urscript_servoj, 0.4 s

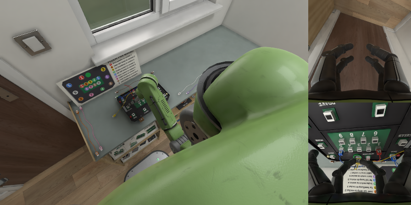R joints 4 -23 34 109 36 -117 -51, 470 -238 74, 42 -9 -90, 9 99 -6, 126, tips 18 -98 131, 18 103 128, -18 6 144, -18 -16 147. L joints 50 -26 69 78 56 -117 -79, 426 495 147, 48 13 -87, -27 96 0, 30, tips 18 23 147, 18 -23 146, -18 -23 147, -18 23 147. Torso joints 642. Base. Camera 85 -39 731, 39 -29 -87, -60 -80 0
servoj([0.0637, -0.4017, 0.5987, 1.9108, 0.6224, -2.0438, -0.8922]) # right
rq_move(0) # right
set_thumb([0.018, -0.098, 0.131]) # right
set_index([0.018, 0.103, 0.128]) # right
set_middle([-0.018, 0.006, 0.144]) # right
set_ring([-0.018, -0.016, 0.147]) # right
servoj([0.8670, -0.4572, 1.2070, 1.3621, 0.9745, -2.0470, -1.3829]) # left
rq_move(195) # left
set_thumb([0.018, 0.023, 0.147]) # left
set_index([0.018, -0.023, 0.146]) # left
set_middle([-0.018, -0.023, 0.147]) # left
set_ring([-0.018, 0.023, 0.147]) # left
set_torso([0.642])
set_base([0.000, 0.000, 0.0000])

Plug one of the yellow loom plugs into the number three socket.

servoj([0.0663, -0.4012, 0.5505, 1.8989, 0.5761, -1.9523, -0.9389]) # right
set_middle([-0.018, -0.007, 0.137]) # right
set_ring([-0.018, -0.003, 0.141]) # right
set_index([0.018, -0.023, 0.147]) # left
